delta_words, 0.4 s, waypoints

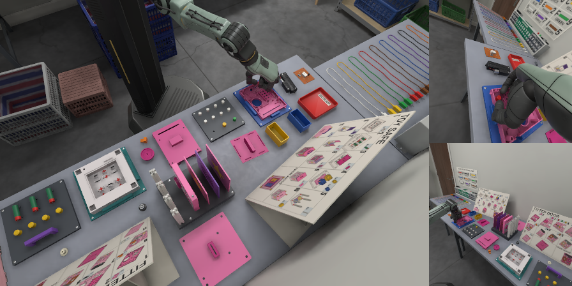R 192 748 633, -2 100 3, 99 3 -14, 11, tips 22 34 129, 24 75 131, 8 53 85, -13 49 75. Base. Camera 770, 1 89 45, 100 -1 0

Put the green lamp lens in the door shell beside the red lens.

R left 2 up 21 near 3 close 2t500503500i500501500m499499504r500499504 B500500500
